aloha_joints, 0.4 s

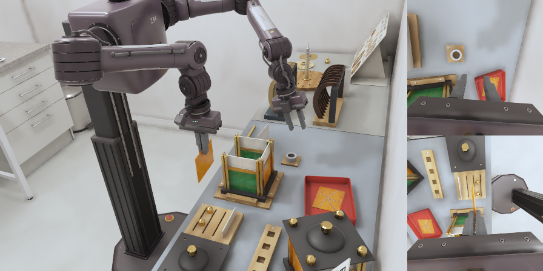R joints 116 51 -119 126 -73 7 73, 385 -200 282, 0 0 -100, -100 1 0, 2. L joints 92 34 -115 89 -55 -11 49, 578 159 178, 30 -3 -95, 95 -8 30, 35. Torso joints 825. Base. Camera 805 -986 882, -40 75 -53, 91 40 -11
[1.604, 0.588, -2.002, 1.546, -0.953, -0.197, 0.862, 0.32, 2.019, 0.894, -2.082, 2.200, -1.282, 0.131, 1.266, 0.02, 0.825, 0.000, 0.000, 0.000]

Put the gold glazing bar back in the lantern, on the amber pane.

[1.632, 0.851, -2.026, 1.759, -1.038, -0.160, 0.815, 0.26, 2.010, 0.868, -2.071, 2.198, -1.278, 0.132, 1.291, 0.00, 0.824, 0.000, 0.000, 0.000]
